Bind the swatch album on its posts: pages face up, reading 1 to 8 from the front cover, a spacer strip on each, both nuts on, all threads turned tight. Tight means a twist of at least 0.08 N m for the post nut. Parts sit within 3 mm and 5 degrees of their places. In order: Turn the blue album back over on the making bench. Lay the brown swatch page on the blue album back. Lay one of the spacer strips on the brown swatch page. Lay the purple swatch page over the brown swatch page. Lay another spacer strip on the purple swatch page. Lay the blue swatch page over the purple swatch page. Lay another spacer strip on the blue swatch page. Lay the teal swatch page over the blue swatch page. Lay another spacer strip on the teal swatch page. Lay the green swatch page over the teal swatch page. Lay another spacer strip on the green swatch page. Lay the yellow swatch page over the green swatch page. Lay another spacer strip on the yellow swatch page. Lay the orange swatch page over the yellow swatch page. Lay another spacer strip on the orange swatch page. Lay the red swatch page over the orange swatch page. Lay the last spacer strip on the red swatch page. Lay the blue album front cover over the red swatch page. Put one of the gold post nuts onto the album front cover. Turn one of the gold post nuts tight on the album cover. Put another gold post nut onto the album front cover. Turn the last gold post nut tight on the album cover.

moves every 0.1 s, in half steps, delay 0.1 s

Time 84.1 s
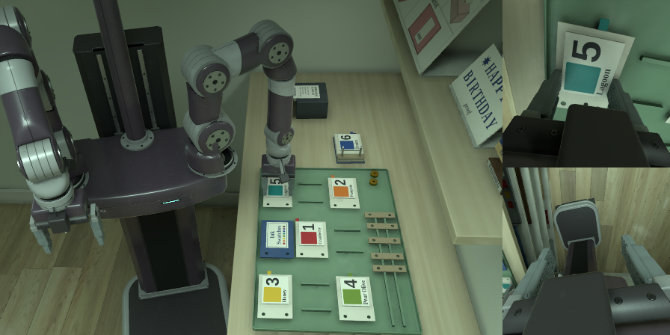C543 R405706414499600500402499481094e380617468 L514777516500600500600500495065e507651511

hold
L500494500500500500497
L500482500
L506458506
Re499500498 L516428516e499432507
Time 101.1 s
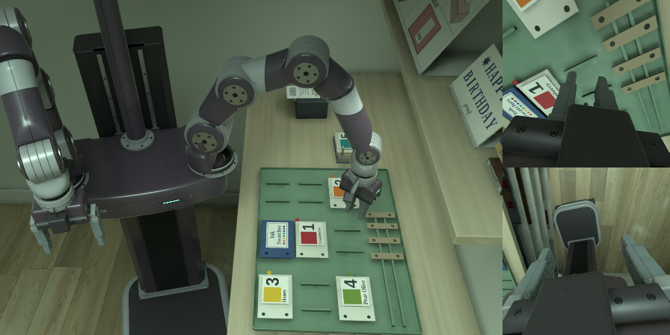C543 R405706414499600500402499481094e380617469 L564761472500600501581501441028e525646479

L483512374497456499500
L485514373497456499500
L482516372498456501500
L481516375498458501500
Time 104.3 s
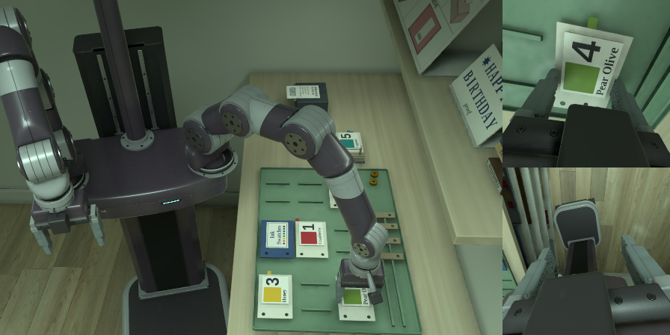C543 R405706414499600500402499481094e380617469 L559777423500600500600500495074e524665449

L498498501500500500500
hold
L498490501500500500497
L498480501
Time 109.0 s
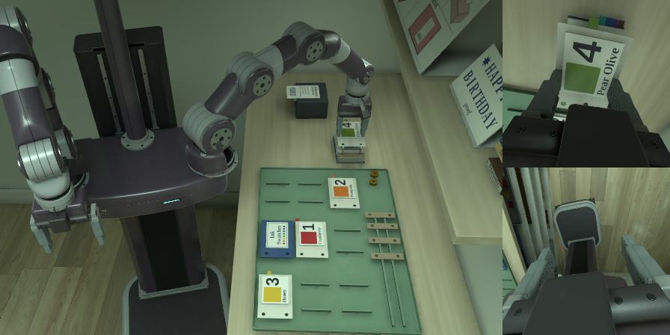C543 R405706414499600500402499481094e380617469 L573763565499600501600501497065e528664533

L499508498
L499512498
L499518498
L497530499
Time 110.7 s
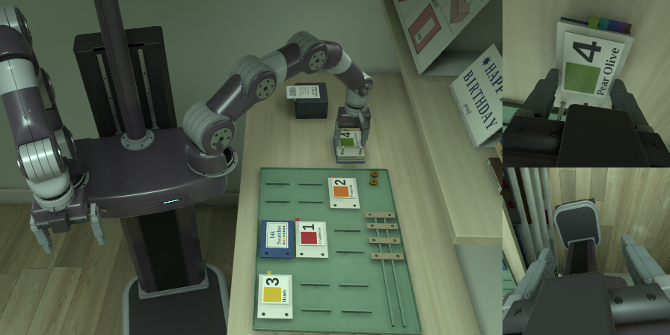C543 R405706414499600500402499481094e380617469 L573773565499600501600501497074e531671534

L498460497
L500440491500502500500
L500442472500512500500
L504466442500524500500
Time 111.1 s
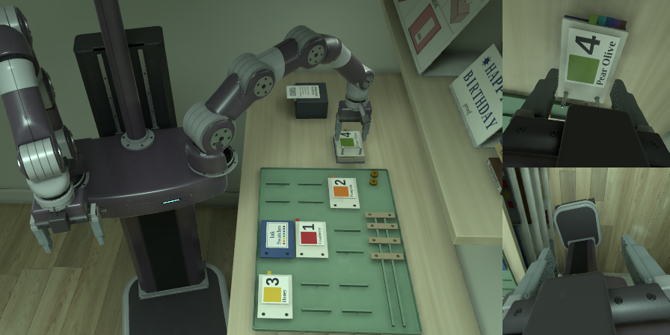C543 R405706414499600500402499481094e380617469 L573763564499600501600501495074e528662531

L507486411500536500500
L508494385498546501500
L507498372498552501500
L509498366498554501500
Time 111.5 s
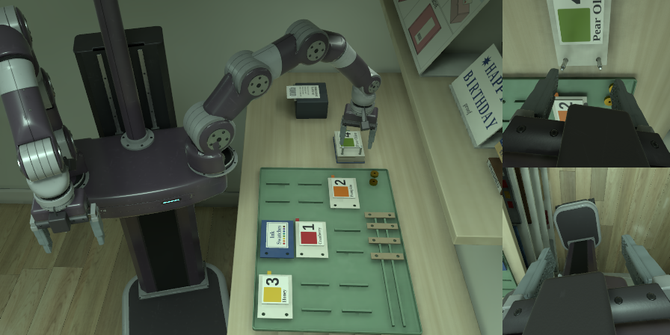C543 R405706414499600500402499481094e380617469 L576761543499600501594501466074e530655518

L509498366497556499500
L510498368497556499500
L512498367497554499500
L512500367497554499500
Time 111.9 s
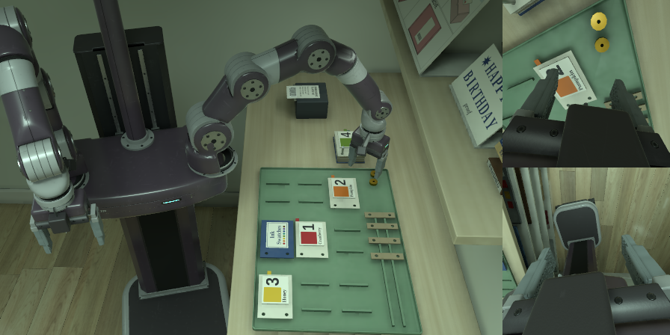C543 R405706414499600500402499481094e380617469 L578761518500600501575501434074e531652506

L510502368498556501500
L509508366498556501500
L511516365497554499500
L511522370497554499500
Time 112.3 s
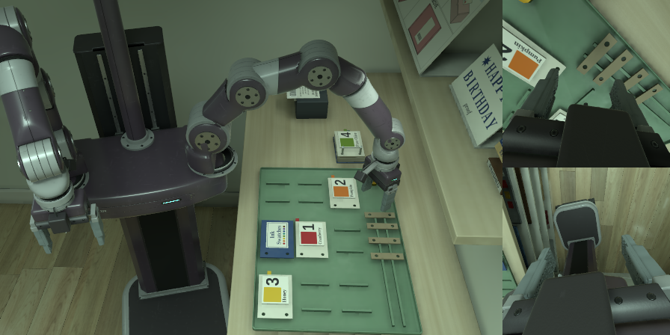C543 R405706414499600500402499481094e380617469 L581762485500600501537501407074e534655485

L510522377497552499500
L509522387497546499500
L506518418497534499500
L503514452497520499500
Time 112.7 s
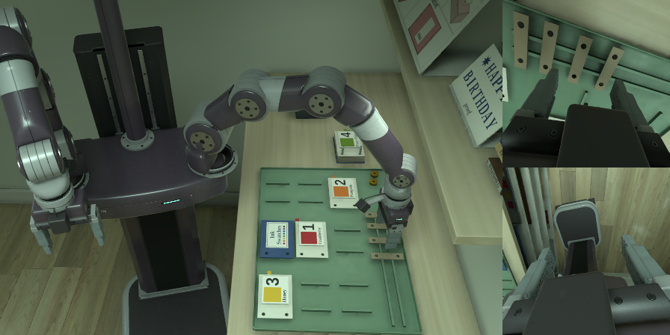C543 R405706414499600500402499481094e380617469 L583767462500600501505501400074e535660474

L502506480497508499500
L499500494
hold
hold
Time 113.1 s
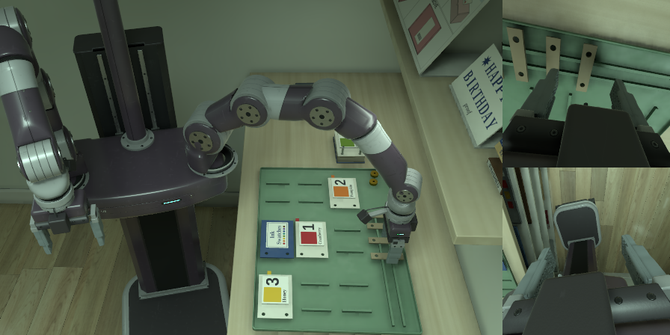C543 R405706414499600500402499481094e380617469 L584769455500600500496500400074e536663470

hold
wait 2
L499498503
L499496505500502500500
hold
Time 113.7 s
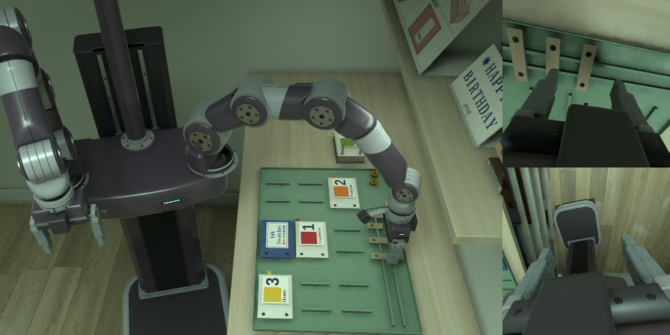C543 R405706414499600500402499481094e380617469 L584769455500600500495500400074e536663470

L498498501
hold
L498498501500500500460
L498506501500500500460
L498514501500500500460
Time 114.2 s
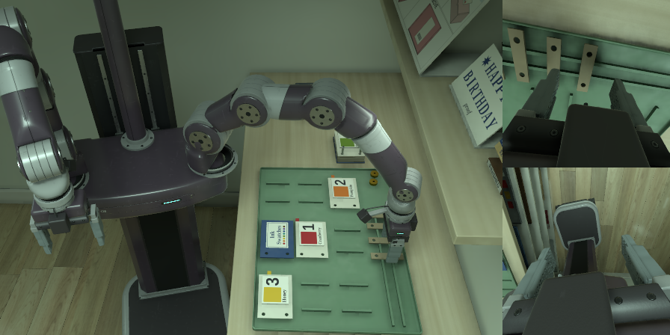C543 R405706414499600500402499481094e380617469 L584769455500600500495500400056e536663470

L498520501500500500487
L497524502
L497524502
L498520501
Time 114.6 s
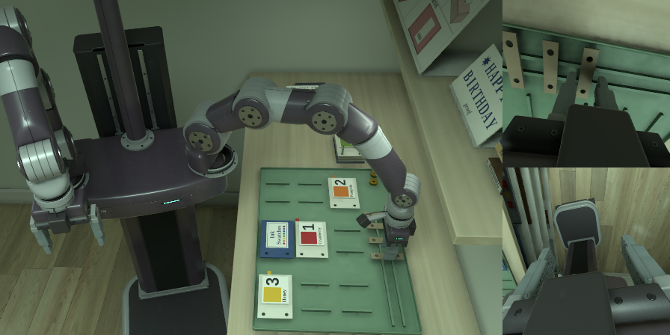C543 R405706414499600500402499481094e380617469 L584775455500600500495500400028e537668470

L498512501
L498508501
L498504501
hold
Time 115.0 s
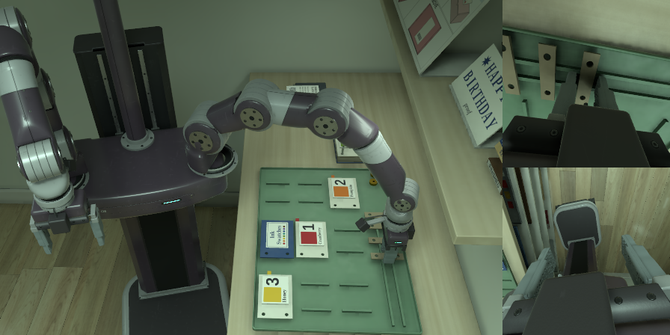C543 R405706414499600500402499481094e380617469 L584777455500600500495500400028e538670470

hold
L498496501500500500489
hold
hold
hold
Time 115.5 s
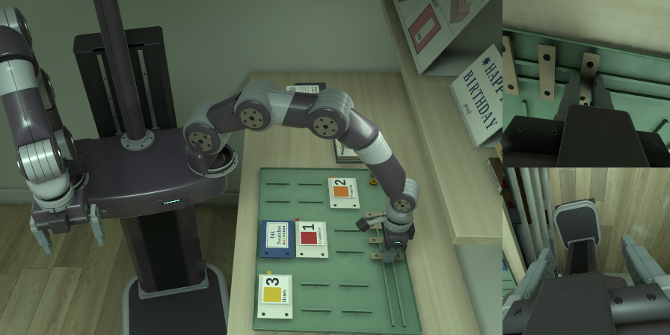C543 R405706414499600500402499481094e380617469 L584777455500600500495500400019e538670470

L497496502499500498497
L497486502
L498470504
L498446517
L496428537
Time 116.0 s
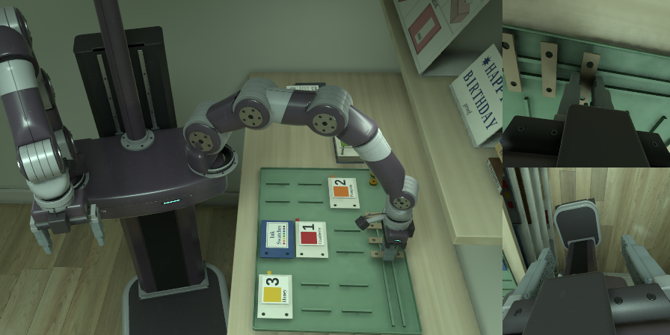C543 R405706414499600500402499481094e380617469 L584773456500600500495500400019e536664471

L493438568
L492460599501498502500
L491484618
L491494629
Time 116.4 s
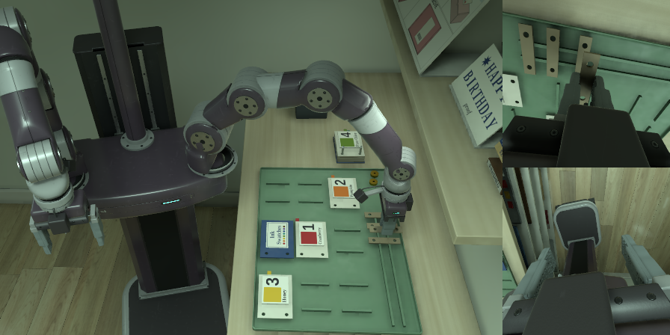C543 R405706414499600500402499481094e380617469 L583762473500600500496500400019e534655483

L489498630
L488498629
L488498629
L489500630503498501500
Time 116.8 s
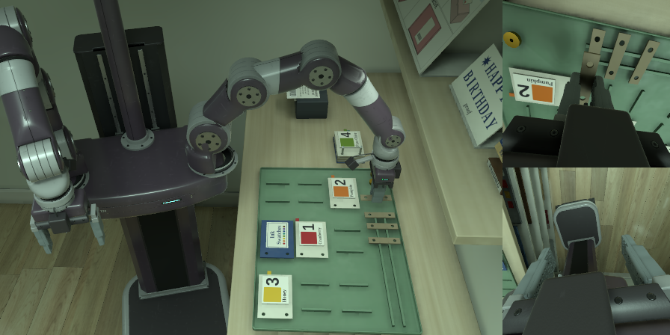C543 R405706414499600500402499481094e380617469 L581762501500600499496499400019e533654499

L491500629
L492500627
L490498616
L491498597
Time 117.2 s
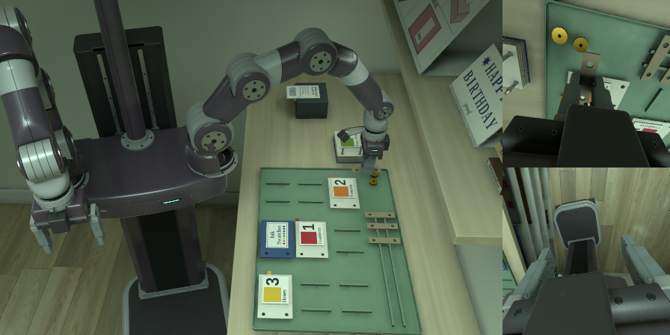C543 R405706414499600500402499481094e380617469 L579762529499600500497500400019e532656514

L494498563
L497500532
L497500511
hold
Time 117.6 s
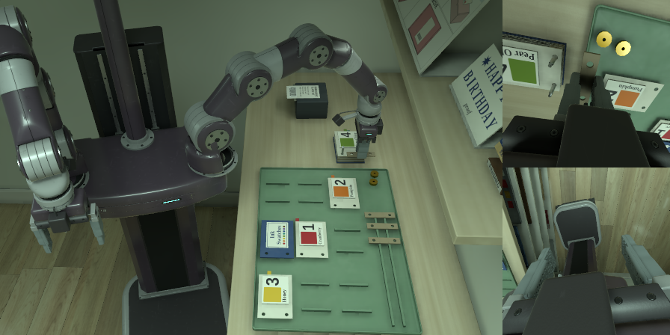C543 R405706414499600500402499481094e380617469 L578762541499600500497500400019e531658519

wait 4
L499498498
hold
hold
L494500513
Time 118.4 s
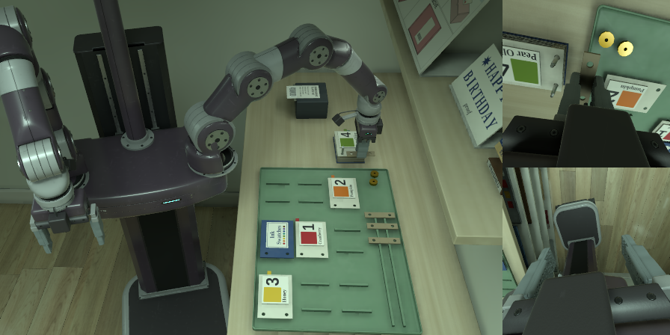C543 R405706414499600500402499481094e380617469 L578762541499600501496501400019e531658519

L488500528
L485502538499498498500
L482502545
L483502539500500500500
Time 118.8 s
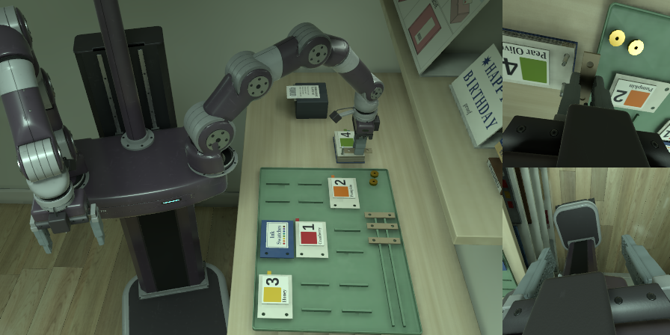C543 R405706414499600500402499481094e380617469 L575763548500600500497500400019e529659524

L489502529
L494502517
L497502506
L498504501
